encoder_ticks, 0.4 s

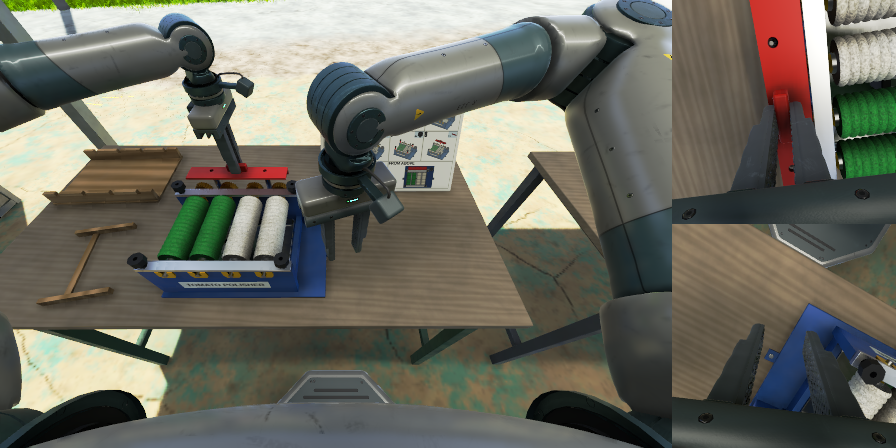R joints 101 17 -87 131 -78 87 95, 374 -12 183, 0 0 -100, -34 94 0, 40. L joints 99 43 -94 98 96 -91 -35, 626 253 168, 0 0 -100, -100 0 0, 13. Torso joints 681. Base. Head 0 52. Camera 131 1 571, 61 0 -79, 0 -100 0
3203,2239,1055,3544,1163,3042,3128,40,3171,2539,983,3166,3145,1009,1650,13,681,0,0,2048,2049,2641

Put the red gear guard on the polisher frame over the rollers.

3203,2239,1055,3544,1163,3042,3128,40,3163,2539,981,3167,3137,1016,1650,0,681,0,0,2048,2050,2641
